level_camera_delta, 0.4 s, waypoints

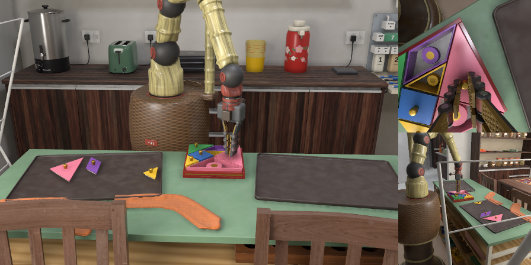R 114 610 1410, 0 100 0, 88 0 -48, 11. Base. Camera 675, 0 36 93, 100 0 0

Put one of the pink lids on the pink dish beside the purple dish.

R500501500500500500510 B500500500
